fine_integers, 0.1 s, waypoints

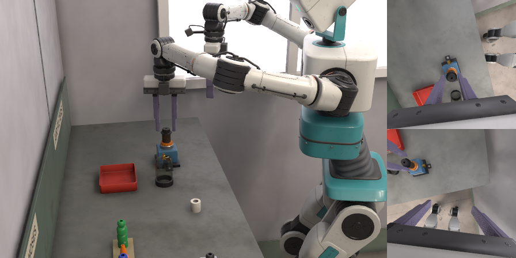R 439 -40 199, 0 0 -100, 0 -100 0, 128. L 560 158 127, 0 0 -100, -98 -18 0, 40. Camera 175 1584 748, 19 -90 -39, -98 -20 -1
43859,-3952,19932,-31408,-11,-9,12800,56019,15839,12670,-24115,20077,-14,4009

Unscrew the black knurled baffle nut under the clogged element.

43856,-3955,19943,-31407,-10,-7,12800,56004,15912,12351,-18722,25176,-33,4009
